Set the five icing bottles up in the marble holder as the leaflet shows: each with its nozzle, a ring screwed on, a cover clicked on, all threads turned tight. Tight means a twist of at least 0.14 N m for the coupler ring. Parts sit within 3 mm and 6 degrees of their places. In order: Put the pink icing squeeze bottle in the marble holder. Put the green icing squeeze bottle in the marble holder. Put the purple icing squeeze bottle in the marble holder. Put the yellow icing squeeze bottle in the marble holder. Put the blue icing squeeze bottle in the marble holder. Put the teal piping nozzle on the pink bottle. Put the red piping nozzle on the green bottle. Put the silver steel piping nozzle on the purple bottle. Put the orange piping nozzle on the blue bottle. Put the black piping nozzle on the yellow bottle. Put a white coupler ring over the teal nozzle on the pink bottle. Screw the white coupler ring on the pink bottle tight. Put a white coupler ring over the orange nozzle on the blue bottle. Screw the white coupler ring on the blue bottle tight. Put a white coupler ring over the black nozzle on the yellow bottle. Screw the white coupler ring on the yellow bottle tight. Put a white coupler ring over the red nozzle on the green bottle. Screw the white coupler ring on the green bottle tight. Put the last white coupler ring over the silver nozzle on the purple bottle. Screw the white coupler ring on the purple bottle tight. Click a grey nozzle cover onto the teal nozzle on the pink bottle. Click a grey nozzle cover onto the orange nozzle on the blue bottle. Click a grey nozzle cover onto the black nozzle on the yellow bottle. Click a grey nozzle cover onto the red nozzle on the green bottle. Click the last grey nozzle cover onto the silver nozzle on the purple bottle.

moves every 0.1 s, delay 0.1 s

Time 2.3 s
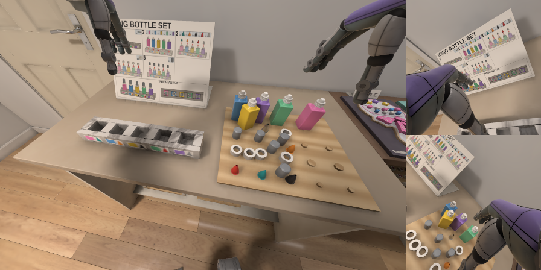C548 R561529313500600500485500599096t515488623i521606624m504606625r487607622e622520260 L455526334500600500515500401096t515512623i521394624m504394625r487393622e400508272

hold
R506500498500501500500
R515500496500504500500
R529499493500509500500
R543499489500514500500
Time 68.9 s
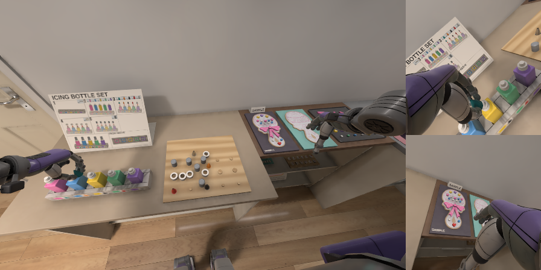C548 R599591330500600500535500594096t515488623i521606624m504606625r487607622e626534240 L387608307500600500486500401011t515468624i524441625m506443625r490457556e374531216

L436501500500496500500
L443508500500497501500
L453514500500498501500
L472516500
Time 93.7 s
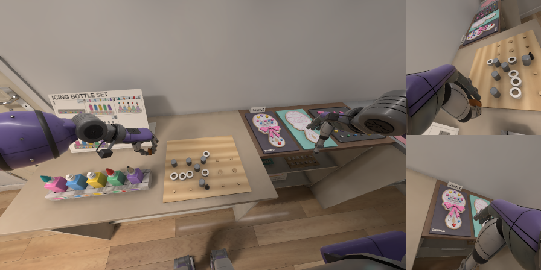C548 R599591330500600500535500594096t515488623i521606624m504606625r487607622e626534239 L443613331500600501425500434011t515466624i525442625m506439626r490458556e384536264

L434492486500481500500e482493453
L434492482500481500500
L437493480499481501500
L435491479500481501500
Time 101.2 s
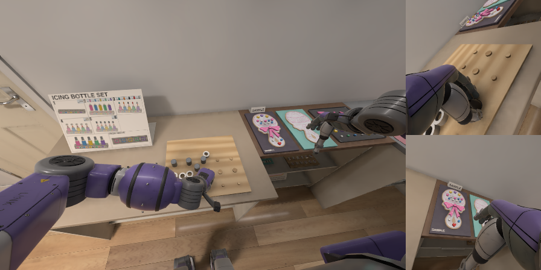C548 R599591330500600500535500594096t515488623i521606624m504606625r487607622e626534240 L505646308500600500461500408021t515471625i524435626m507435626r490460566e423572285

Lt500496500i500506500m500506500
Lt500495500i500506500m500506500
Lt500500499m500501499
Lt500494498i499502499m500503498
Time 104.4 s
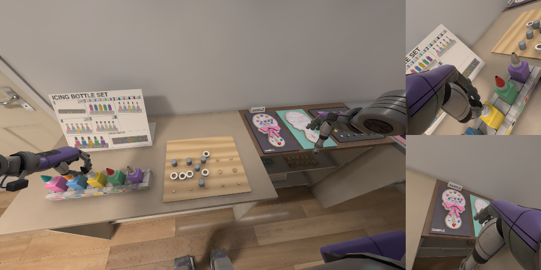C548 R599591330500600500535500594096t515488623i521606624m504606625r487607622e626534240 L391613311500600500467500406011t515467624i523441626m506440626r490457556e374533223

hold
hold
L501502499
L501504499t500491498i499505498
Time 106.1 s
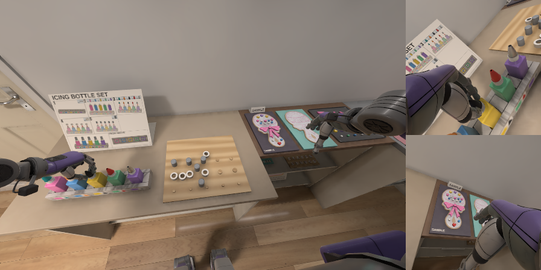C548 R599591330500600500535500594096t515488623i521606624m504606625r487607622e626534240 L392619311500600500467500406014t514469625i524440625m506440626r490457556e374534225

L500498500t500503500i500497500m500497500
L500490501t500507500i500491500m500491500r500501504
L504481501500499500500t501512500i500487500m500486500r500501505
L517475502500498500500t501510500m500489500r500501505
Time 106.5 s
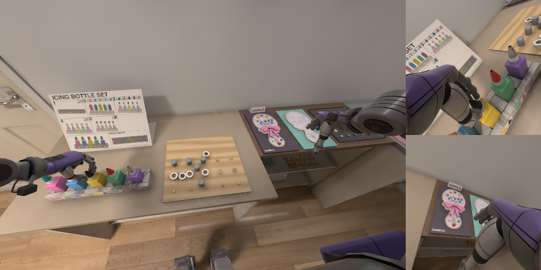C548 R599591330500600500535500594096t515488623i521606624m504606625r487607622e626534240 L392618311500600500467500406021t514472625i524436625m506436625r490457557e374533225

L532474503500496500500i500493500r500501505
L547482506500494500500t500502500r500501505
L558492507500493500500r500501504
L563501507500492500500e501502534
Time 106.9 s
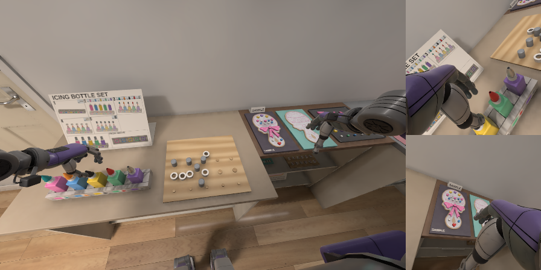C548 R599591330500600500535500594096t515488623i521606624m504606625r487607622e626534240 L403608312500600500472500404042t515482625i524425625m506425625r490459564e374532224

L561506507500491500500
L563509507500491500500
L562512506500491499500
L562512507500490499500e519519561
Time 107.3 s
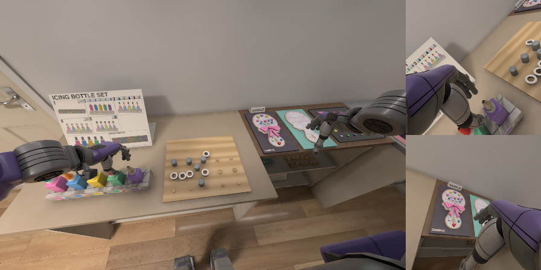C548 R599591330500600500535500594096t515488623i521606624m504606625r487607622e626534240 L429610315499600500483500401042t515482625i524425625m506425625r490460566e375535241

L560513507500490500500e527521563
L560516507500491500500e535526561
L559519507501492500500e542530556
L556526506500492500500e546533548
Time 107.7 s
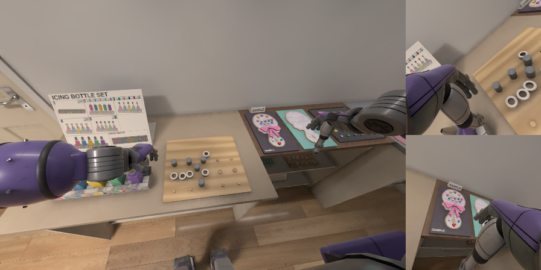C548 R599591330500600500535500594096t515488623i521606624m504606625r487607622e626534240 L454615317500600500496500400042t515482625i524425625m506425625r490460566e386544266

L550530505500493500500e546534537
L538532503500495500500e538531523
L522532502500496500500e526525511
L509523501e513515503
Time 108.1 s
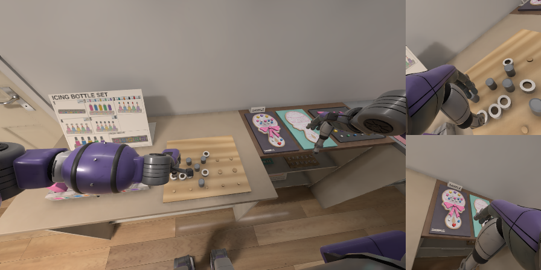C548 R599591330500600500535500594096t515488623i521606624m504606625r487607622e625534240 L475627319500600500506500400042t515482625i524425625m506425625r490460566e404557281

L503513500
hold
hold
hold
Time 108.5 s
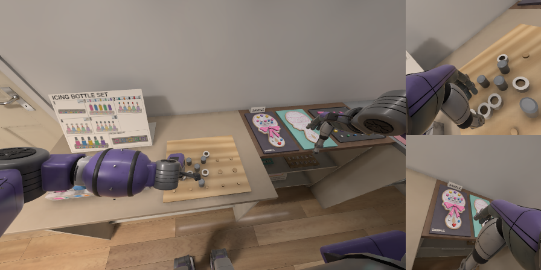C548 R599591330500600500535500594096t515488623i521606624m504606625r487607622e626534240 L477634320500600500508500400042t515482625i524425625m506425625r490460566e408562282

L499508500
L499516500
L500523500
L500523500
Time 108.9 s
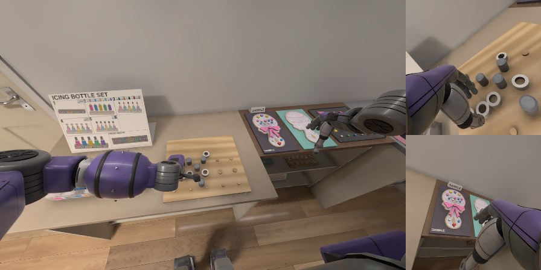C548 R599591330500600500535500594096t515488623i521606624m504606625r487607622e626534240 L477637320500600500508500400042t515482625i524425625m506425625r490460566e409563282

L500519500e505508499
L500513500e504505500
L500506500e502502500
Le501501499
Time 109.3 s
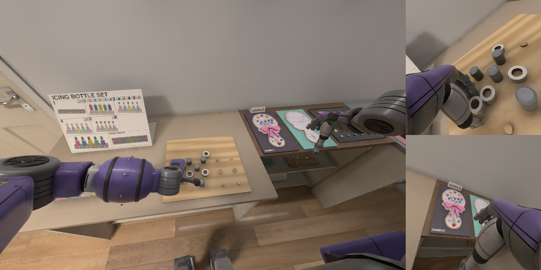C548 R599591330500600500535500594096t515488623i521606624m504606625r487607622e626534240 L477645320500600500508500400042t515482625i524425625m506425625r490460566e411567281

L500500500
hold
Lt500496500i500503500m500503500
Lt500494500i500505500m500505500
Lt500494500
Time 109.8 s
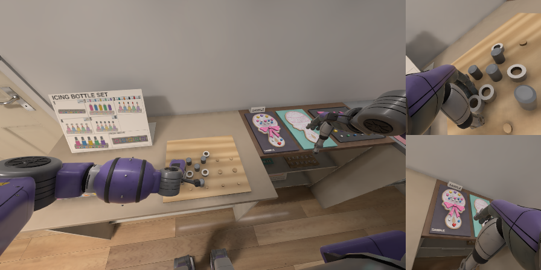C548 R599591330500600500535500594096t515488623i521606624m504606625r487607622e626534240 L477646320500600500508500400041t515482625i524425625m506425625r490460566e411567281

Lt500495500i500505500m501505500
Lt500495500i500505500m501505500
Lt500495500i500505500m500505500
Lt500498500i500501500m500501500
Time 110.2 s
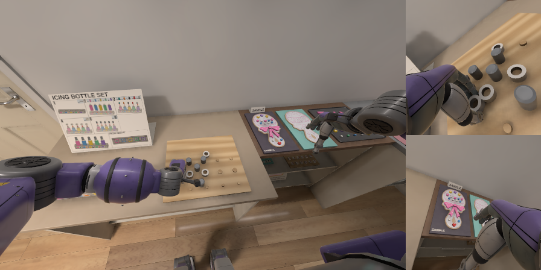C548 R599591330500600500535500594096t515488623i521606624m504606625r487607622e626534240 L477646320500600500508500400030t515476625i524431625m507431626r490460566e411567281

Lt500491497i499503499m499503498r500500499
Lt501485495i499505498m500506497r500500497
Lt501481495i499508498m500508497
L500499500t502483496r500500497
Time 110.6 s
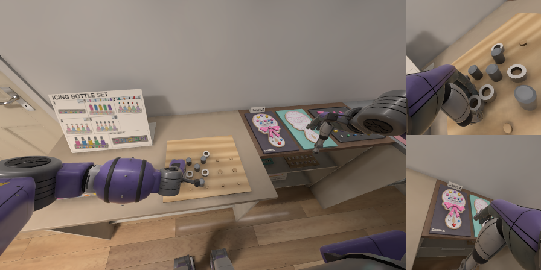C548 R599591330500600500535500594096t515488623i521606624m504606625r487607622e626534240 L477646320500600500508500400027t515474624i523432625m506431625r490460564e411567281

L500491500t501484496m499509497r500500497
L499479500501498500500t501489498i499506499m499507498
L497463500501491500500r500500497e494486505
L492451499500483500500t501488497m500507498r500499497e495483507
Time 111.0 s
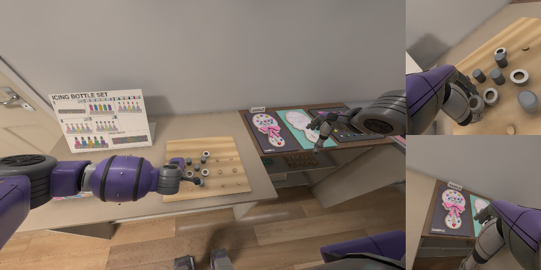C548 R599591330500600500535500594096t515488623i521606624m504606625r487607622e626534240 L477640320500600501511501401027t515474624i524432625m506432625r490460561e410566281

L482445499499477500500t501486496i499507498e491481505
L470447497499472500500t501484495m500508497r500499498e487482499
L458455495500468500500t501483495i499508498r500499498e482485493
L449463494500466500500e479487487
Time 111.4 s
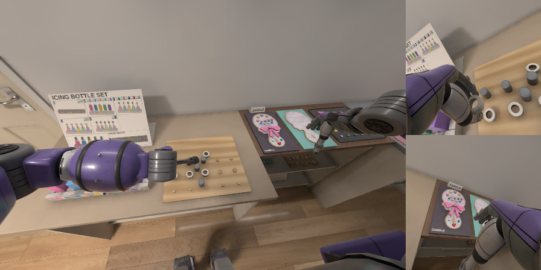C548 R599591330500600500535500594096t515488623i521606624m504606625r487607622e625534240 L467618319501600501544500410027t515474624i523432625m506432625r490458558e406558282

L442475493499464501500r500499499e477490483
L437481494499461501500e476485482
L436489493499460501500e476475484
L434492493500459501500e477468485
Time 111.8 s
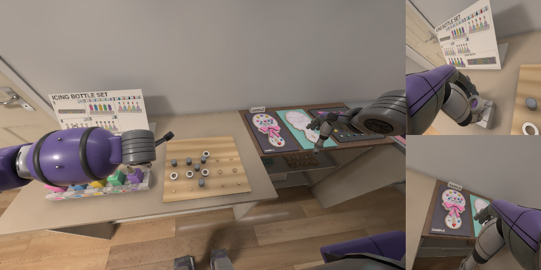C548 R599591330500600500535500594096t515488623i521606624m504606625r487607622e626534240 L444608316500600501583500444027t515474624i523432625m506432625r490457556e396553275

L434493493500458501500e479475481
L434494493499458500500e481486477
L434494493499459500500e483492476
L435495493500459501500e486494478
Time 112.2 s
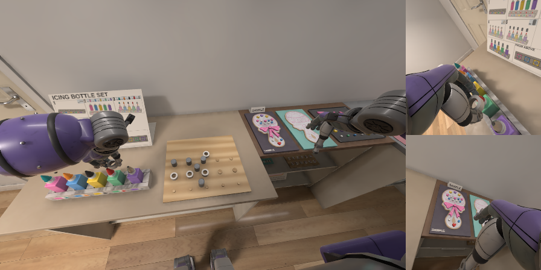C548 R599591330500600500535500594096t515488623i521606624m504606625r487607622e626534240 L417605314500600500600500499027t515474624i523432625m506432625r490457556e387543268

L435494493500460501500e488494480
L436494493500462501500e491494483
L434495493500462500500e493495487
L435496493500464500500e496496491
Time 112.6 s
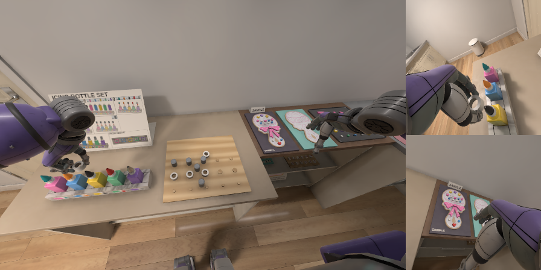C548 R599591330500600500535500594096t515488623i521606624m504606625r487607622e625534240 L390603311500600500585500553027t515474624i523432625m506432625r490457556e382541259

L436499493500467501500e498498497
L437503493500470501500
L443510494500475501500
L456515495500481501500
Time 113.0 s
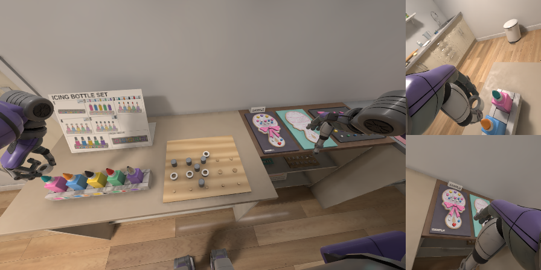C548 R599591330500600500535500594096t515488623i521606624m504606625r487607622e626534240 L364603308501600500551500586027t515474624i523432625m506432625r490457556e381540257

L473517497500488501500
L488514499500494501500
L497508500
Lt501487497i499507498m500507498
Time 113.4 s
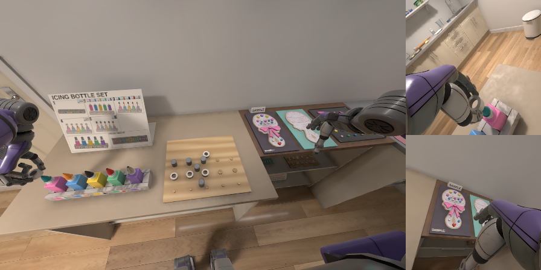C548 R599591330500600500535500594096t515488623i521606624m504606625r487607622e626534240 L353609307500600500537500593027t515474624i523432625m506432625r490457556e384543262

L501500501500500501500t501489498i499506499m500506498
L500501501
Li500505499
L500500500
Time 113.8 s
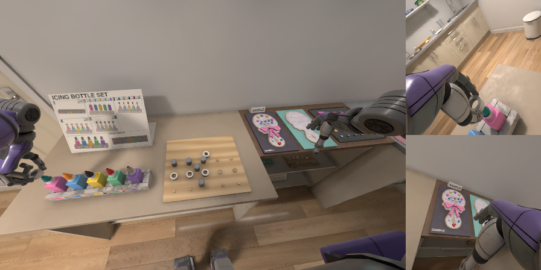C548 R599591330500600500535500594096t515488623i521606624m504606625r487607622e626534240 L353609307499600500537501593027t515474624i523432625m506432625r490457556e384543262

hold
L500502500
L499505501
L499510502
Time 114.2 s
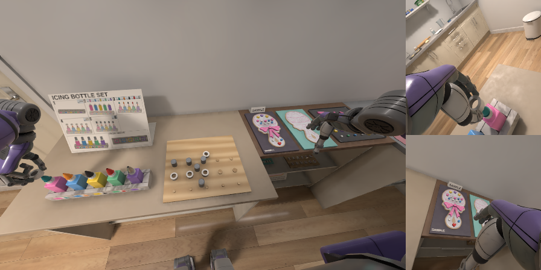C548 R599591330500600500535500594096t515488623i521606624m504606625r487607622e626534240 L353610307499600500537501593027t515474625i524432625m506432625r490457556e384543262

L499514501
L500515500
L500514500501500500500
L500512500
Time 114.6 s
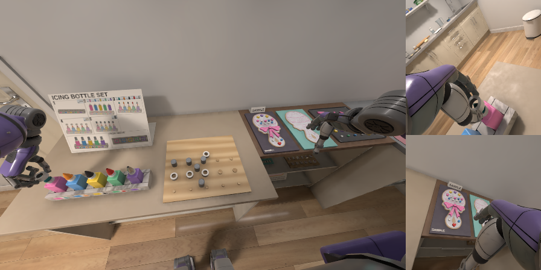C548 R599591330500600500535500594096t515488623i521606624m504606625r487607622e626534240 L353615307500600500537501593027t515474625i524432625m506432625r490457556e386546264

L500510499
L500508500
L500506500500502500500
L500504500500511500500
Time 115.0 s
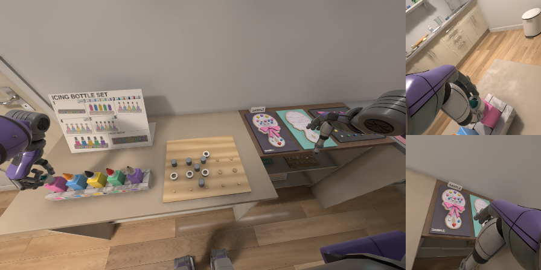C548 R599591330500600500535500594096t515488623i521606624m504606625r487607622e626534240 L353619307500600500537500593027t515474625i524432625m506432625r490457556e386548264

L500502500500522500500
L499501500500535500500t501487496i499506498e485489476
L499501500500546500500t501485496m500507498
L499501499500552500500t501484496i499507498
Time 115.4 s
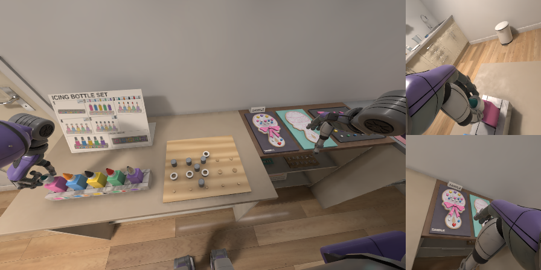C548 R599591330500600500535500594096t515488623i521606624m504606625r487607622e625534240 L353620307500600500569500573027t515474624i524433625m506432625r490457556e383546259

L500501499500552500500t501483495m500508497
L500501500500553500500i499508498
L500501500500552500500
L499501500500552500500
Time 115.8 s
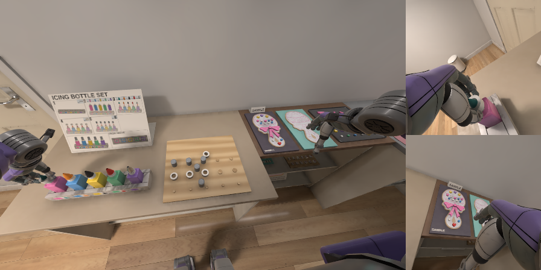C548 R599591330500600500535500594096t515488623i521606624m504606625r487607622e625534240 L353620307500600500600500508026t515474624i524433625m506432625r490457556e376541242

L499501499500553499500
L500501499500552499500
L499501499501551500500
L499501499501543500500
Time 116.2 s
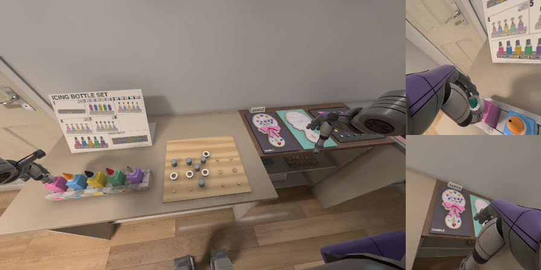C548 R599591330500600500535500594096t515488623i521606624m504606625r487607622e625534240 L354620307500600499578499438026t515474624i524433625m506432625r490457556e374536227

L499501499501534500500
L499501500500529500500
L499501500500527500500
L498501500500525500500
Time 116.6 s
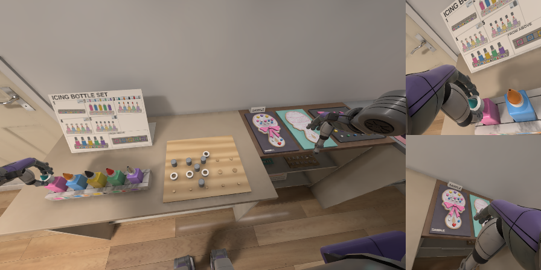C548 R599591330500600500535500594096t515488623i521606624m504606625r487607622e625534240 L354620307500600499539500408026t515474624i524433625m506432625r490457556e374534222

L498501500500523500500
L499501500500523500500
L499501500500524499500
L499501500500527499500
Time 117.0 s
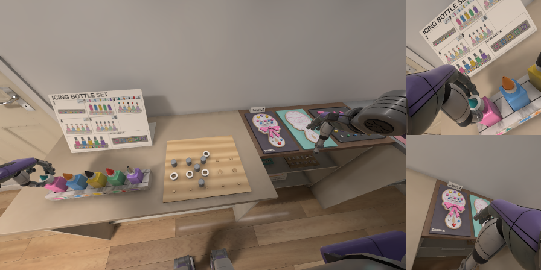C548 R599591330500600500535500594096t515488623i521606624m504606625r487607622e625534240 L353620307499600500507500400026t516474624i524433625m506432625r490457556e374534223

L499501500500531500500
L500501501500534500500
L500501501500540500500
L500501501500547500500
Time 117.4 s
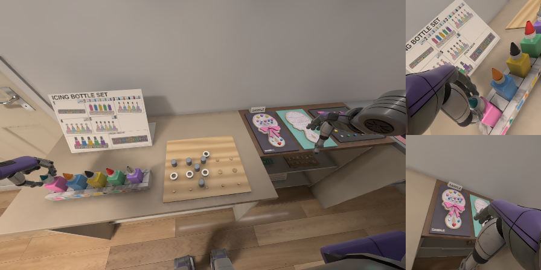C548 R599591330500600500535500594096t515488623i521606624m504606625r487607622e625534240 L353620307500600500463500407026t516474624i524433625m506432625r490457556e374538229

L500501500500546499500e512522554
L500501500499539499500
L500501501499525500500
L501501500499511500500
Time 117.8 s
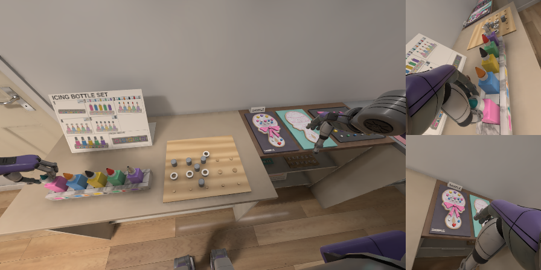C548 R599591330500600500535500594096t515488623i521606624m504606625r487607622e626534240 L353620307500600501418501443026t516474624i524433625m506432625r490457556e379546248

hold
hold
L500501500499499500500t500487498i498506499m500505499
L500501500499497500500t500494499i499503499m500502499
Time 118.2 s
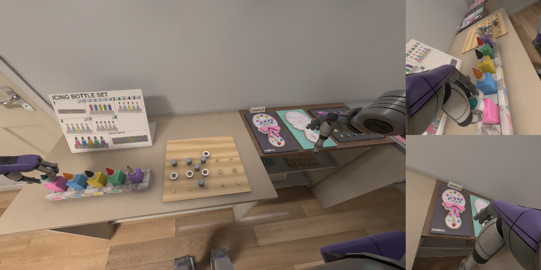C548 R599591330500600500535500594096t515488623i521606624m504606625r487607622e626534240 L353620308500600501415501447026t516474624i524433625m506432625r490457556e381548253

L500501500499490500500t500501500i501500500m500500499
L500501500500481500500i501499500m500499500
L500501499500467500500t500502500i500498500m500499500
L499500499500455500500t500502500i499497500m500498500
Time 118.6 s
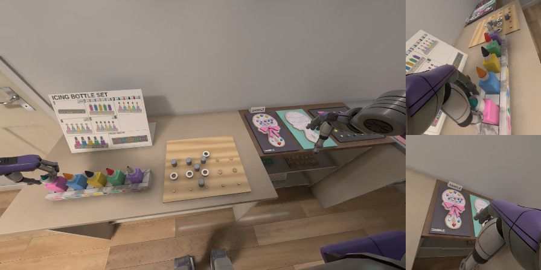C548 R599591330500600500535500594096t515488623i521606624m504606625r487607622e626534240 L353621307500600500427500432030t515476624i525431625m506431625r490457556e378546246

L500499500501454500500t500503500i500496500m500496500
L501499500501458500500i500497500m500497500
L501499500501462500500
L500499500501468500500t500502500m500499500r500502505
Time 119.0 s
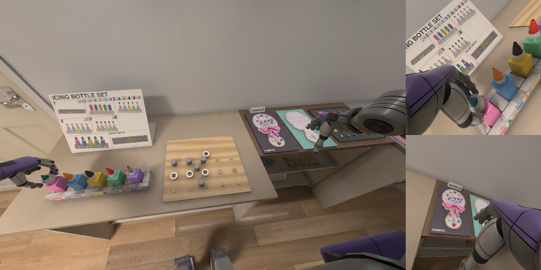C548 R599591330500600500535500594096t515488623i521606624m504606625r487607622e625534240 L353621307500600499480499402036t515479624i524427625m506427625r490457556e374538228

L501499500501473500500r500503506
L501500500500476500500r500502507
L501500501500477500500i500499500r500500505
L500500501500477499500r500500504
